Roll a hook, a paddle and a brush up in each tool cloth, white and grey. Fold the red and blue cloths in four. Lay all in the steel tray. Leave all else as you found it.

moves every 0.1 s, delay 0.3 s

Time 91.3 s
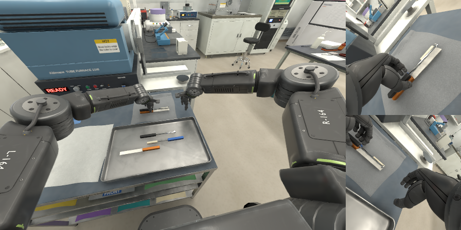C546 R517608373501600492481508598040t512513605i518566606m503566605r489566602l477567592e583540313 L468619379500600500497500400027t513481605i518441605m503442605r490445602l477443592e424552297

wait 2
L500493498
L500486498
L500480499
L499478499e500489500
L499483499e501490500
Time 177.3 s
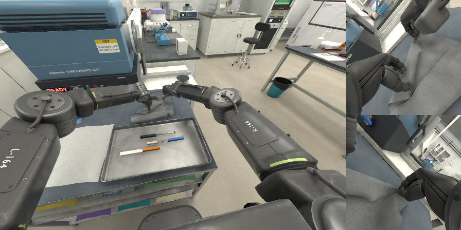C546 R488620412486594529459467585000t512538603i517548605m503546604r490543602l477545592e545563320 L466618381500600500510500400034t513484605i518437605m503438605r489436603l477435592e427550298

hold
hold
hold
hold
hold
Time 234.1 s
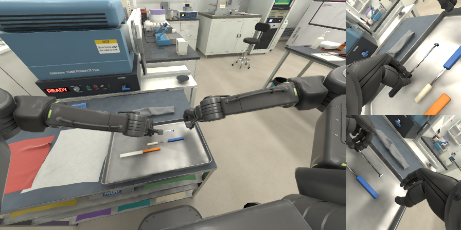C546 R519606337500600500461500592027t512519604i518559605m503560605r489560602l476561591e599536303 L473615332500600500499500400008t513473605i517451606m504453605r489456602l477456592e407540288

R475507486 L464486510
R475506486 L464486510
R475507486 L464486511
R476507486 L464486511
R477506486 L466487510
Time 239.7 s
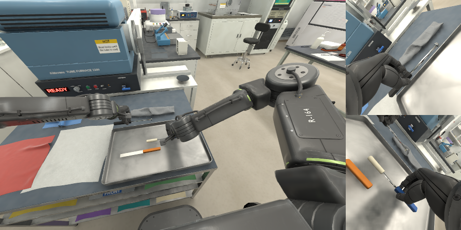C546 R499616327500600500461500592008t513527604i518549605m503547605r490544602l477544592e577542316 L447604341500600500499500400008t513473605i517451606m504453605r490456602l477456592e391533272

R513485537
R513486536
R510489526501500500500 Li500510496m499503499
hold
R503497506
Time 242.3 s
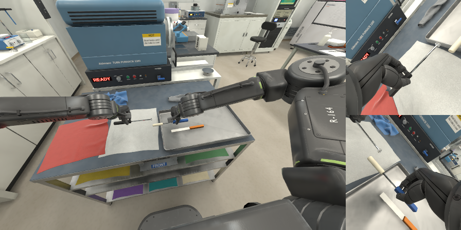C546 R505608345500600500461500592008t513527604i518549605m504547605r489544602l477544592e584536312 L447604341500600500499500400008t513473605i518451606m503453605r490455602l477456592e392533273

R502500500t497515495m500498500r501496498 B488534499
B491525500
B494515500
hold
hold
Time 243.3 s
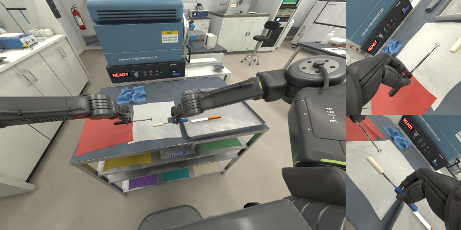C546 R504608345500600500461500592009t512527605i518549605m504547606r489544602l477544592e583536312 L447604341500600500499500400008t513473605i518451606m503453605r490455602l477456592e391533272

hold
R491503500 L497500503
R482507501 L492500507
R474511501 L488501511
R471512502 L486501513
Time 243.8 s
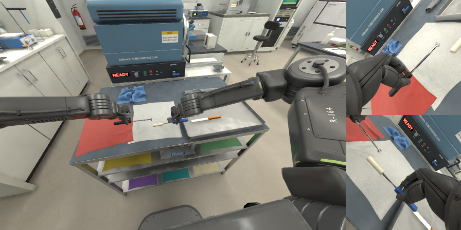C546 R504608345500600500461500592009t512527605i518549605m504547606r489544602l477544592e584536312 L447604341500600500499500400008t513473605i518451606m503453605r490455602l477456592e391533272

R469512502 L487501514
R469513502e468507511 L487501514501499500500
R469513502 L487501514
R471513502 L488501512
R478512501 L491500509
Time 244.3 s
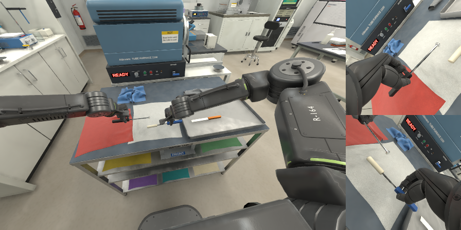C546 R496612345500600500461500592009t512527605i518549605m504547606r489544602l477544592e575539316 L443605345500600500499500400008t513473605i518451606m503453605r490455602l477456592e391534272

R487511500
R494510500
R497510500 L500499500
R498511499
R498510499t499511496i499494498m500498499r501496498
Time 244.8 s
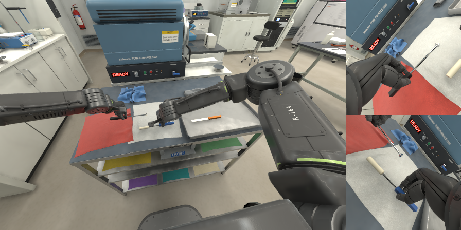C546 R486617346500600500461500592009t512527605i518549605m504547606r489544602l477544592e565541319 L439605349500600500500500400008t513473605i518451606m503453605r490455602l477456592e391535272

R499507499t500504499i500498500m500499500r500499499
Rt500499500i500501500m500501500r500501500l500501500
Rt500499500m500502500r500502500l500502500
Rt499498500i500502500m500502500r500502500l500503500
Rt499498500i500503500m500503500r500503500l500503500
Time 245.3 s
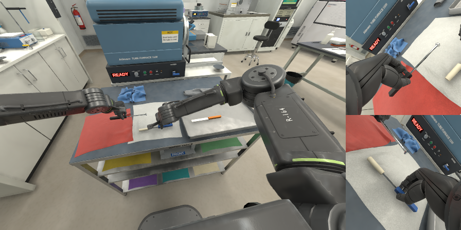C546 R485621346500600500461500592009t513527604i518550606m503547606r489544602l477544592e563544320 L439605350500600500500500400008t513473605i518451606m503453605r490455602l477456592e391535273

Rt500495500i500505500m500507500r500507500l500506500
Rt500497500i500505500m500507500r500508500l500510500
Rt500499500r500508500l500509500
Rl500507500
hold
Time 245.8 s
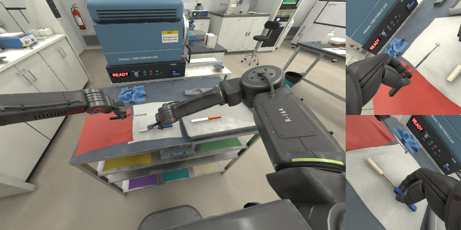C546 R485621346500600500461500592017t512523605i518553606m503552606r489549602l477548591e563545320 L439605350500600500500500400008t513473605i518451606m503453605r490455602l477456592e391535273

Rm500500499
hold
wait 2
R501491499
R502482499
R502475500
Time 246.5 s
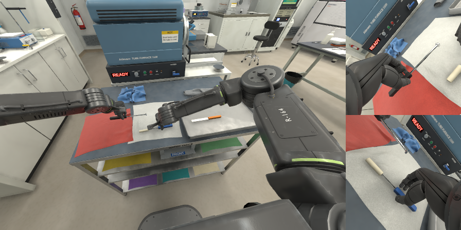C546 R485621347500600500461500592022t512522605i518557606m503556605r489557602l477558592e563545320 L439605350500600500500500400008t513473605i518451606m503453605r490455602l477456592e391535273

R505473500m500501500r501501500l500501500e508480496 L502500499t500486495m501504498r500502499
R519477504 L509502501
R536483508t500499500i500501500m500501500r500502500l500502500 L517504503e513498514
R550487512m500501500 L524506505e516500518
R558489514t500498500i500502500m500502500 L528507506
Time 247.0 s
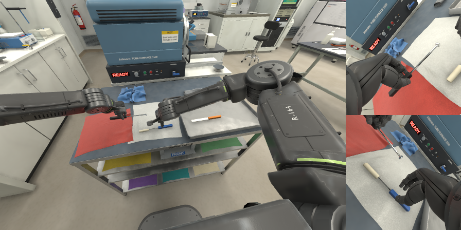C546 R485614347500600501461499592022t512522605i518557606m503557605r489557602l477559592e564541319 L439605350500600500500500400008t513473605i518452606m503453605r490455602l477456592e391535273

R560491514m500501500r500501500 L529507506
R561491514t500498500m500501500r500501500l500501500 L529507505
R560492513i500501500m500501500 L528507505
R560492514e545498473 L528507506
R558496513e542504473 L526508505
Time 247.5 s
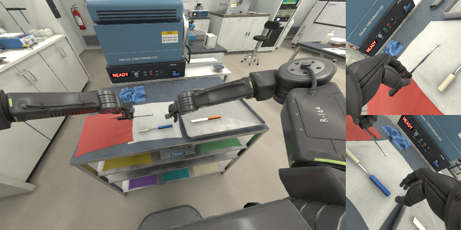C546 R504610352500600501461499592026t512520605i518559606m503559605r489559602l477560592e580538314 L447608352500600500500500400008t513473604i518452605m503453605r489455602l477456592e396536278

R555500512e540511473 L524510505
R553503511 L523510504
R552505510 L522511504
R552505510 L522511504e521506515
R552505510e525515476 L521510504
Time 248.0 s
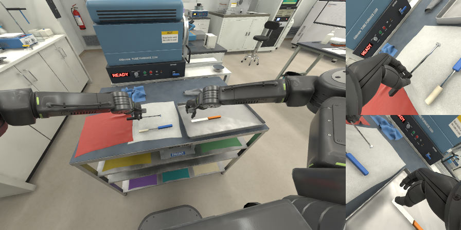C546 R526608357500600500461499592028t512519605i518559606m503560605r489560602l477561592e598538304 L457611354500600500500500400008t513473604i518452605m503453605r489455602l477456592e403538285

R552505510e524516476 L522511504
R550506510e520512478 L521511504
R538507508500500500500e513508485 L515510503
R524509504e506506493 L509510501
R512509502 L504509500
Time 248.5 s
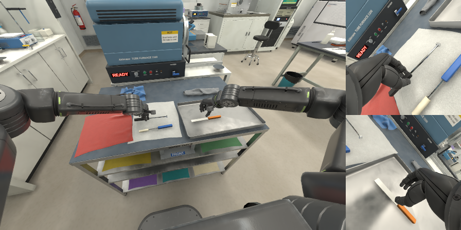C546 R546610361500600500461499592028t512519605i518559606m503560605r489560602l477561592e609544294 L466615356500600500500500400008t512473604i518452605m503453605r489455602l477456592e410540290

R505510500 L501510499
R504510500 L500510499
R503511499 L500509499
L500506499
R501504499
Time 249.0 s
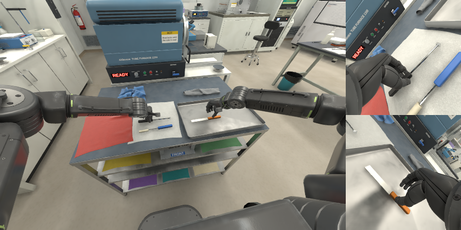C546 R554614363500600500461500592028t512519605i518559606m503560605r489560602l477561592e613547290 L469620357500600500500500400008t512473604i518452605m503453605r489455602l477456592e413543292

hold
hold
hold
hold
hold
hold
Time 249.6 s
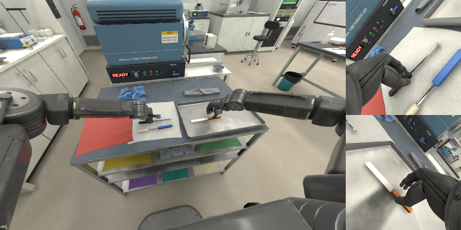C546 R555617363500600500461500592028t512519605i518559606m503560605r489560602l477561592e613548290 L469622357500600500500500400008t512473604i518452605m503453605r489455602l477456592e414545293

R498498499
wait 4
R499502499 L500500499t500492498i500505498m500502499r500501499
R500506499 Lt500501500i500501500m500501500r500501500
R500509499 Li500499500m500499500r500499500l500499500
R500510498 Lt500501500i500498500m500498500r500498500l500498500
R499509498 Lt500501500i500497500m500497500r500497500l500497500
R499509498 Lt500502500i500497500m500497500r500497500l500496500
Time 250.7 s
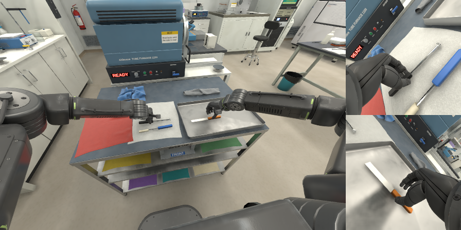C546 R555618363500600500461500592028t512519605i518559606m503560605r489560602l477561592e613548290 L469622357500600500500500400010t512475605i518451605m503453605r489455602l477456592e414545293

Lt500504500i500494500m500492500r500492500l500491500
R499504499 Lt500502500r500491500l499490500
Ll499491500
Rt501504500i500495500m500497500r500497500l500497500 Ll500495500
Rt501506500i500493500m500495500r500495500l500495500
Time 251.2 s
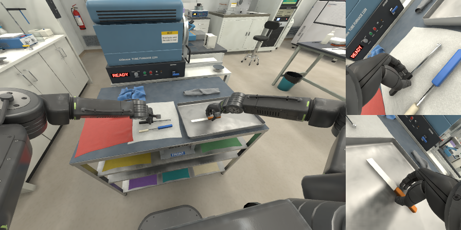C546 R555621363500600500461500592028t512519605i518559606m503560605r489560602l477561592e612549291 L469622357500600500500500400018t512478605i518447606m503448605r489450602l477451592e414545293

Rt500506500i500493499r500495500l500495500 Li499500500l500499500
Rt500505500i500492499m500495500r500495500l500495500
Rt500505500i500494500m500495500r500495500l500495500
Rt500506500i500495500m500495500r500495500l500495500
Rt500501500i500501500m500495500r500495500l501495500
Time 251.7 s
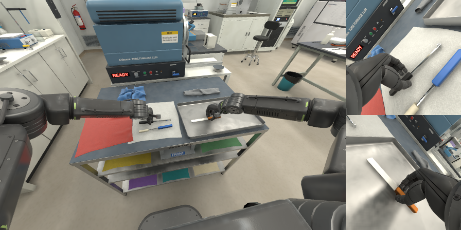C546 R555622363500600500461500592018t513524605i518553606m503556605r489555602l476557592e612550291 L469622357500600500500500400023t512479605i518444606m503443605r489443602l477442592e414545293

Rt500500499m500495500r500495500l501495500
Rm500495500r500495500l500495500
Rt500506498i500497499m500500499r500495500l500496500
Rt501512497i499494498m500500499
Rt501517495i499492497m500499498
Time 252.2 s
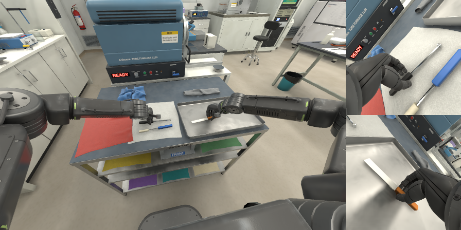C546 R555622363500600500461500592011t513526605i518551606m503548606r489548602l477549592e612549291 L469622357500600500500500400023t512479605i517444606m503443605r489443602l477441592e414545293

Rt501518494i499491497m500496498r501497499
Rt501516495
hold
Ri500490497
Rt500516495r500497498
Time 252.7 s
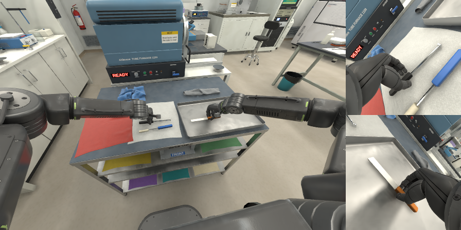C546 R555622363500600500461500592008t513528604i517550605m503548605r489545603l477545592e612550291 L469622357500600500500500400023t512479605i517444606m503443605r489443602l477441592e414545293

hold
hold
R499493499 L499494499
R499488499 L498489499
R499482499 L498484498
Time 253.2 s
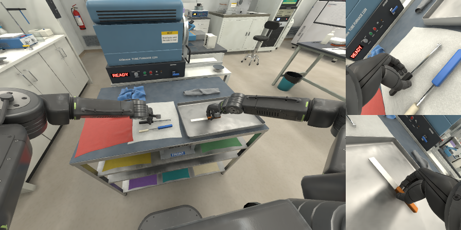C546 R555622363500600500461500592008t513528605i518550606m503547604r489544602l477545592e612550291 L469622357500600500500500400023t512479605i517444606m503443605r489443602l477441592e414545293

R498480499 L498482498
R498479499 L498482498
R495480500t499516494m501498499 L496482497i500499500m500499500r500499500l500499500
R483483498 L483487488498498500500
R468488495e487491516 L468492477496497500500t500501500i500498500m500499500r500498500l500498500e474490482
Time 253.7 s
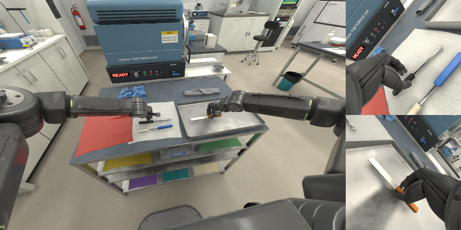C546 R554619363500600500461500592008t513528605i518550606m503547604r489544602l477545592e613549290 L469619357500600500500500400023t512479605i517444606m503443605r489443602l477441592e413543292

R456491493 L455496468495496499500m500499500l500499500e463490474
R449493492 L449498462494495499500t500502500m500498500r500498500l500498500e460490469
R447494491 L447499460494495499500i500499500m500499500l500499500
R447495491 L447500460494495500500t500502500i500498500m500498500r500498500l500498500
R447495491 L447499460494495500500m500499500l500499500
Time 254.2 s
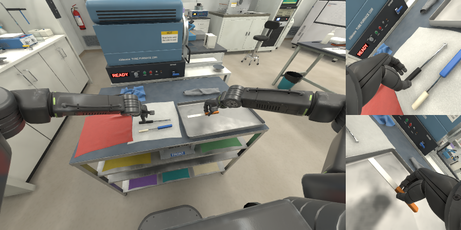C546 R547612362500600500461500592008t513528605i518550606m504548605r489544602l477545592e610546293 L462614352500600498503498400025t512479605i517442606m503442605r489442602l477440592e406539287

R447494492 L447500460494495500500t500502500m500498500l500498500
R447494491e464494527 L446499460494494499500m500499500l500499500
R447494491e462493526 L447500460494494499500t500502500i500499500m500499500r500499500l500498500e462515448
R447494491t498515495 L447500460494495499500m500499500l500499500
R447494492 L447500460494495500500t500502500i500498500m500498500r500498500l500498500
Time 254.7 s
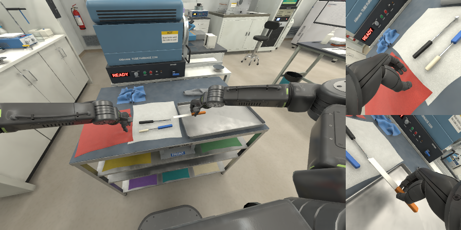C546 R528610360500600500461500592008t513528605i518550606m504548605r489544602l477545592e600544303 L442614338501600491509491401029t512481605i517440606m503440605r489439602l477438592e390537273

R447494492 L447500460494495500500l500499500
R449495492 L449500461494495500500e479518445
R454501492 L459503469e484517454
R460508492 L469507477497498500500
R465513493 L478509485
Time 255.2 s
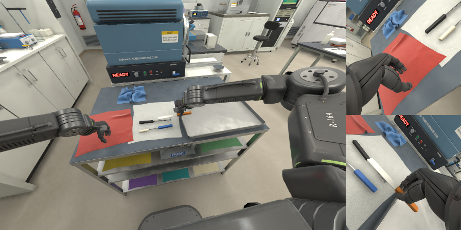C546 R508608357500600500461500592009t513528605i518550606m504548605r489544602l477545592e586542312 L422614323503599484516484403034t512484605i517438606m503437605r489437602l477435592e377542252

R467516494 L483511489
R468517494e468509509 L486511491
R470516494 L487511491
R478512495 L490508493
hold
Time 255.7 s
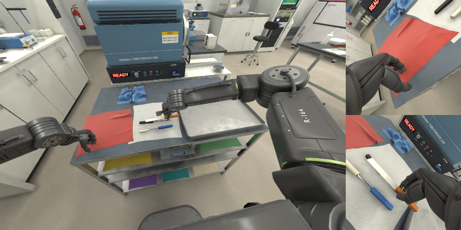C546 R492612355500600500461500592009t512528605i518550606m504548605r489544602l477545592e572544318 L410617314504598480519480404034t512484605i517438606m503437605r489437602l477435592e373548238

hold
L501500499
Rt499516495i499490496m499498500
hold
hold
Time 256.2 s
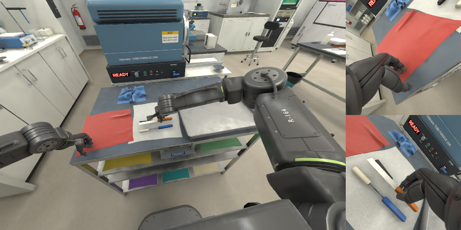C546 R484615353500600500461500592009t512528605i518550606m504548605r489544602l477545592e564546320 L406619312504598480519480404034t512484605i517437606m503437605r489437602l477435592e372550235

hold
hold
R503499499 L502499499
hold
hold
hold
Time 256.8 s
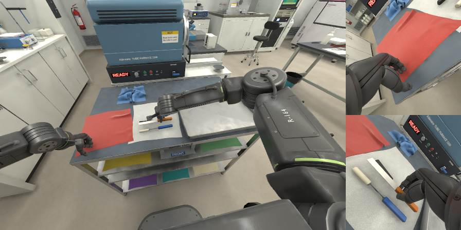C546 R484616353500600500461500592008t512528605i517549605m503548605r489544602l477545592e564546320 L406619312504598480519480404034t512484605i517437606m503437605r489437602l477435592e372550235

hold
R500504500 L501501500
R499508500 L501503500
R499512500 L501504500
R499513499 L501505499
R499513499 L501506499
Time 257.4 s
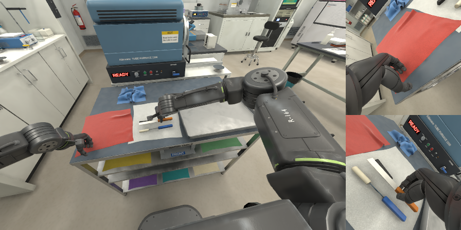C546 R484616353500600500461500592008t512528605i517549605m503548605r489544602l477545592e564546320 L406619312504598480519480404034t512484605i517437606m503437605r489437602l477435592e372550235

R499512499t500512496i500492497r501497499 L500506499
R500509499t500504499i500497499m500499500r500499500 L497504499
Rt500499500i500501500m500501500r500501500l500501500 L494503499
Rt500499500i500501500m500502500r500501500l500502500 L490503499i500499500
Rt500499500i500502500m500503500r500502500l500503500 L487503499
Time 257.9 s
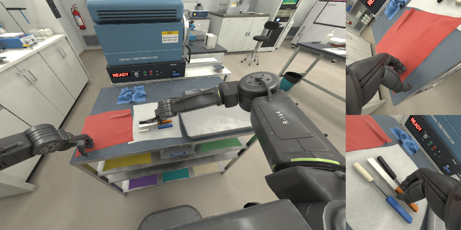C546 R483621354500600500461500592009t512527605i517550605m503548605r489545602l477545592e563549321 L406621312504598480519480404034t512484605i517438605m503438605r489437602l477435592e372550235

Rt500498500i500502500m500503500r500503500l500503500 L486502499
Rt500495500i500505500m500506500r500507499l500506500 L485502499i499497501
Rt500496500m500506500r500510500l499510500 L485502500i499496501
Rt500498499 L486502500i499495501m500498501
Rt500500499l500505500 L489502500
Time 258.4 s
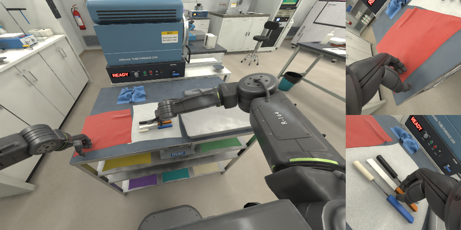C546 R483622354500600500461500592015t512524605i517552606m503551605r489548603l477549592e562550321 L402622312504598481518480404032t512484605i518440605m504439605r489437602l477435592e372551234

Rm501500500r501501500 L493502499i499494501
Li499493501m499497501
hold
Li499492500
hold
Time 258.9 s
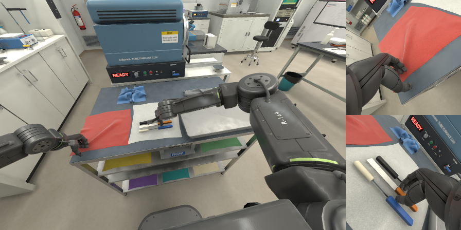C546 R483622354500600500461500592022t512522604i517556606m503556605r489557603l477558592e562550321 L399622313504598481518480404032t512484605i518440605m504438605r489437602l477435592e371551233

Li499492500m500497501
hold
Li499493501
Lm499496501
R499500500 Li500493501
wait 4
Li500492501
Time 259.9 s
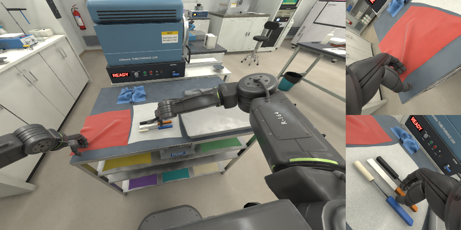C546 R483622354500600500461500592021t512522604i517556606m504556605r490557603l477558592e562550321 L398622313504598481518480404034t512484605i517438605m503438605r489437602l477435592e371551233

R500497500 L499500500t500504500i500487501m499491501r500496500l500496500
R500493500 L501495502i500486501
R501489500 L502490504t501505500i500485500m499490501r500495500l500495500
R501486500 L504487506t501506500i500483499m500489500r500494500
R502485500 L505484506t500504500i500493499m500496500r500496500l500496500
R503484499 L506482505t500507500i500499500m501497500r500493500l500493499
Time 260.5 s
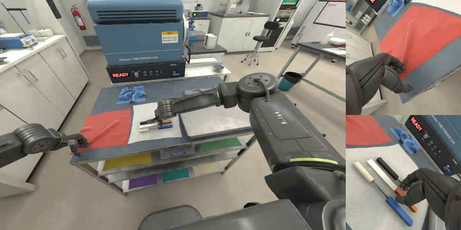C546 R483621354500600500461500592021t512522604i517556606m504556605r490557603l477558592e562550321 L398621313504598480519480404043t512487605i517432606m503431606r489434602l477432592e372551233

R504486499t500495500i500506500m500506500r500506500l500506500e502490499 L512484509t500507500i500502500m501498500r500493500l500493499
R505490499t500489500i500511500m500512500r500510500l500512500 L524488515502502500500t500511500i500497500m501493499r500489500l500492497
R507494500t500484500i500516500m500516500r500514500l500516500 L535492520503503501500t500514499i500493500m500488499r500486500l499490495
R509497500t500482500i500517500m500517500r500514500l501514499 L543495523504504501500l500493497
R510498500500501500500t500482500i500517500m500517500r500516500l501512497 L546496524505504501500i500495500m500494500e511491541
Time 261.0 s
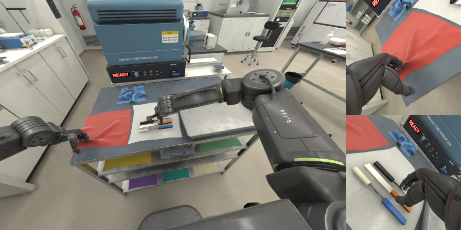C546 R484616354500600500461500592027t512520604i517560606m504559605r490560603l477561592e564547320 L401616315504598480519480404062t513497605i517422605m503423606r489424602l477422591e372549234

R510499500t500484499i500514499m500516500r500517499l500510496 L547496525505504500500l499496498e513491542
R509499500i500509499 L547496525506504500500e515491542
R509499500500501500500l499506497 L547496525506504500500
R509498500r500502500 L547496525506504500500
R510498500500501500500 L548496525505504500500i500498499
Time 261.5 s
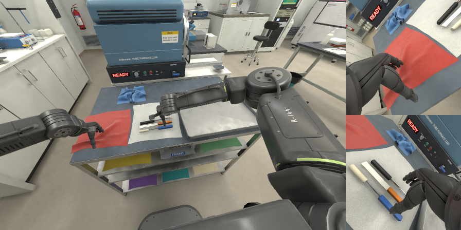C546 R486615354500600500462500592080t512493604i517585605m504586606r490585602l477582589e566545320 L416614325502599485514485402081t513509604i518414605m503412605r489411602l477413587e375547247

R510498500 L548497525505504500500
R510499500500501500500 L548497524505504500500
R509499500 L547497525506504501500e527498539
R509499500500501500500 L547497524506505501500
R509498500 L547496525506505501500
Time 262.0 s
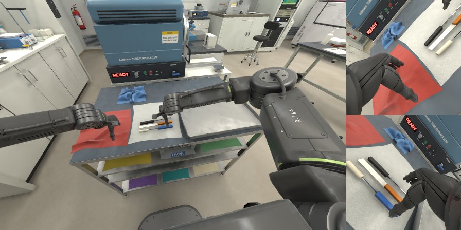C546 R490615354500600500463500593081t512491603i517586605m504588606r490588602l476587586e569545319 L434613335501600492509491401081t513509604i517416606m503412605r489411602l476413586e382545263

R509498500500501500500 L547496525505505500500
R508498500 L539497521504503500500
L526498513503502500500
hold
L505499501
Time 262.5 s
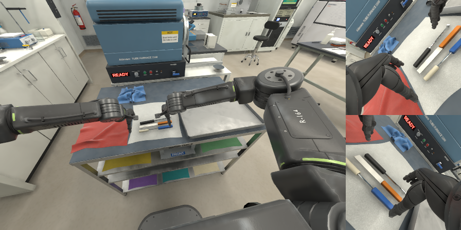C546 R493614355500600500464500593081t512491603i517586605m504588606r490588602l476587586e572545318 L451611345500600498503498400081t513509604i517416606m503412605r489411602l476413586e393544277

hold
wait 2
R501503499 L502504499
R502506499 L505509500
R502509500 L507513500e506505506
R502510500 L508515500
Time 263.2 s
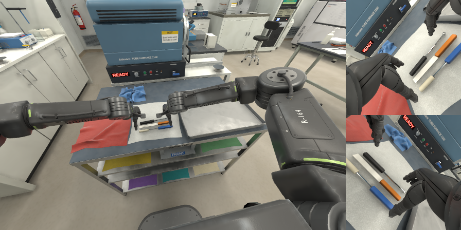C546 R494614355500600500464500593081t512491603i517586605m504588606r490588602l476587586e573545318 L456611347500600500502500400081t513509604i517416606m503412605r489411602l476413586e397545281

R502510500 L508516500
R502510500 L508516500
R502510500e498505501 L506514500
R502510500e498505501 L504512499
R501510499e497504501 L502511499
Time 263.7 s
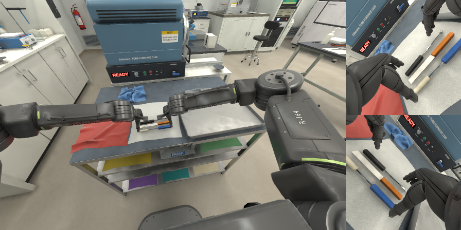C546 R494616355500600500464500593081t512491603i517586605m504588606r490588602l476587586e573547318 L458615347500600500502500400081t513509604i517416606m503412605r489411602l476413586e399547283

R500509499 L501509499
R500507499 L500506499
hold
hold
Rt500503501i500499500m500498500r500497500l500498501 Lt500498501i500499500m500503500r501503500l500502501
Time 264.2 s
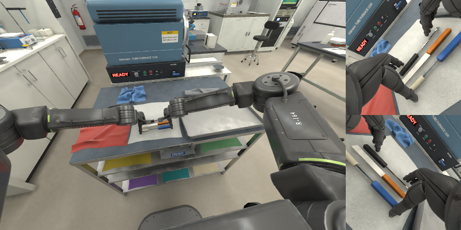C546 R495621355500600500464500593081t512491603i517586605m504588606r490588602l476587586e572548318 L460621348500600500502500400081t513509604i517416606m503412605r489411602l476413586e401550285

Rt500506502m499500500 L500500499t500493502m500501500
Rt500509502i500499500m500499500 Lt500499500m500502500r500502500
Rt500502501i500504499m500501500 Lt500498501
Rt500504501i500503499m500499500r500497500l501498501 Lt500497501i500501500m500502500r500503500l500502501
R500499498t500498499r500498500l500501499 Lt500498500i500502500m500503500l500501500
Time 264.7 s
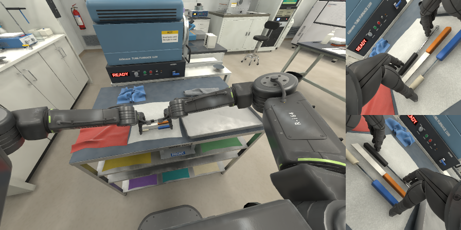C546 R495622355500600500464500593080t512493604i517583606m503588606r490586602l476585587e572549318 L460621348500600500502500400080t513507604i517416606m503413605r490414602l476415587e401550285

Rt500500499i500498500m500496500r500498500l500499500 Lt500497501i500499500m500501500l500501501
Rt500499499i500497500m500496500 Lt500501499i500500499m500502500l500497499
Rm500496500l500498501 Lt500499500i500501500l500501501
Rt500504501i500498500m500499500 Lt500496501i500503501
Rt500502500m500499500r500498500l500497502 Lt500499500i500501500r500503500l500503502
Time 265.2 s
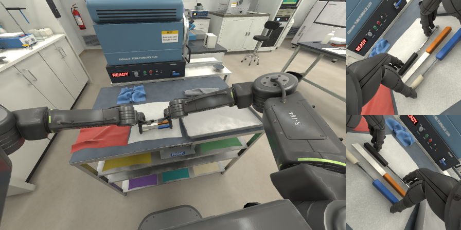C546 R495622355500600500464500593075t512497605i517584606m503586606r490584602l476584587e572549318 L460622348500600500502500400075t513503605i517416606m504416605r490417602l476416588e401550285

Rt500501500i500501500r500496500 Lt500496500i500503500m500502500l500502501
Rt500504500i500499500m500499500 Lt500501499i500502499m500503500r500502500
Rt500500499m500498500l500501500 Lt500499500i500499500m500502500
Rt500501500i501500500m500499500l501500500 Lt500502499i500500499
Rt500505500i500498500m500498500 Lt500498500i500502500m500501500
